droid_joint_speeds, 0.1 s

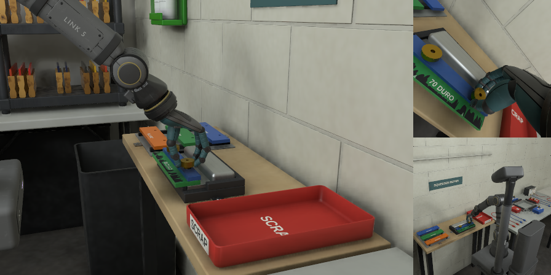R joints 34 12 23 121 5 12 -15, 493 -64 62, -1 0 -100, 100 -5 -1, 20, tips 13 23 104, 20 55 105, 6 56 105. Torso joints 526. Base. Camera 245 -834 342, 34 90 -27, 94 -35 0

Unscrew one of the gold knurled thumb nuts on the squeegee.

[1.14, 0.60, 1.01, -0.36, 0.41, 0.67, -1.99, 0.94, 0.000, 0.000, 0.000, 0.000, 0.000, 0.000, 0.000, 0.000, 0.000, 0.000, 0.000, 0.000, 0.00]
